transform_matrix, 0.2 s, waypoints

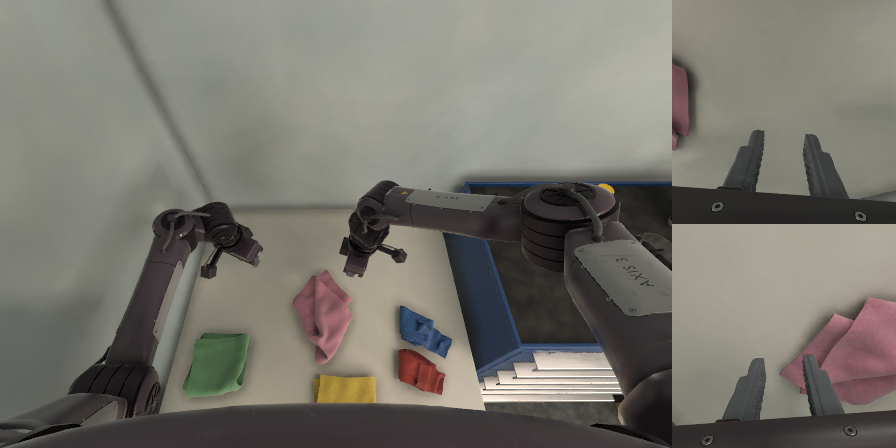R 518 -44 903, 9 12 -99, -96 27 -6, 32. L 528 228 922, 15 -6 -99, 43 90 1, 34. Base. Head 0 54. Camera 130 1 1641, 58 0 -82, 0 -100 0
right matrix: -0.262 -0.961 0.094 0.518 -0.955 0.272 0.120 -0.044 -0.141 -0.058 -0.988 0.903; gripper: 0.032
left matrix: -0.891 0.431 0.146 0.528 0.428 0.902 -0.055 0.228 -0.155 0.013 -0.988 0.922; gripper: 0.034
base: 0.000 0.000 0.000
head: 0.000 0.950

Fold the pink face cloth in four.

right matrix: 0.013 -0.998 0.058 0.522 -0.994 -0.007 0.108 -0.022 -0.108 -0.059 -0.992 0.908
left matrix: -0.892 0.431 0.136 0.524 0.427 0.902 -0.056 0.227 -0.147 0.008 -0.989 0.930
head: 0.007 0.948
